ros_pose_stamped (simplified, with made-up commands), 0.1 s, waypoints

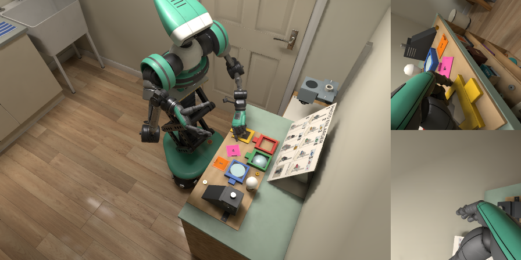R 473 -303 1317, 74 65 16, 64 -63 -43, 96, tips 15 -12 123, 21 106 124, 4 106 125, -13 107 122, -28 104 102. L 438 15 868, 42 11 -90, -26 97 -1, 72, tips 15 13 123, 15 -105 124, 7 -44 74, -10 -40 66, -21 -39 60. Base. Camera 886 -734 2064, -44 39 -81, 71 71 -4
right_pose: {position: {x: 0.4734, y: -0.3026, z: 1.3170}, orientation: {x: -0.642, y: -0.086, z: -0.637, w: 0.419}}
right_gripper: {position: 0.0960}
right_thumb: {thumb_x: 0.0149, thumb_y: -0.0120, thumb_z: 0.1231}
right_index: {index_x: 0.0211, index_y: 0.1056, index_z: 0.1242}
right_middle: {middle_x: 0.0039, middle_y: 0.1063, middle_z: 0.1253}
right_ring: {ring_x: -0.0126, ring_y: 0.1067, ring_z: 0.1216}
right_little: {little_x: -0.0282, little_y: 0.1044, little_z: 0.1022}
left_pose: {position: {x: 0.4380, y: 0.0147, z: 0.8683}, orientation: {x: -0.127, y: 0.967, z: 0.026, w: 0.221}}
left_gripper: {position: 0.0723}
left_thumb: {thumb_x: 0.0148, thumb_y: 0.0126, thumb_z: 0.1229}
left_index: {index_x: 0.0153, index_y: -0.1054, index_z: 0.1238}
left_middle: {middle_x: 0.0065, middle_y: -0.0440, middle_z: 0.0740}
left_ring: {ring_x: -0.0099, ring_y: -0.0399, ring_z: 0.0665}
left_little: {little_x: -0.0212, little_y: -0.0387, little_z: 0.0600}
base: {forward: 0.0000, left: 0.0000, turn_left: 0.000}

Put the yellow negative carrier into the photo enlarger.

right_pose: {position: {x: 0.4726, y: -0.3024, z: 1.3174}, orientation: {x: -0.642, y: -0.086, z: -0.637, w: 0.418}}
left_pose: {position: {x: 0.4374, y: 0.0146, z: 0.8666}, orientation: {x: -0.127, y: 0.967, z: 0.027, w: 0.220}}
left_gripper: {position: 0.0552}
left_thumb: {thumb_x: 0.0153, thumb_y: 0.0080, thumb_z: 0.1247}
left_index: {index_x: 0.0149, index_y: -0.0954, index_z: 0.1257}
left_middle: {middle_x: 0.0065, middle_y: -0.0440, middle_z: 0.0739}
left_ring: {ring_x: -0.0098, ring_y: -0.0398, ring_z: 0.0670}
left_little: {little_x: -0.0208, little_y: -0.0388, little_z: 0.0596}
base: {forward: 0.0000, left: 0.0001, turn_left: 0.000}
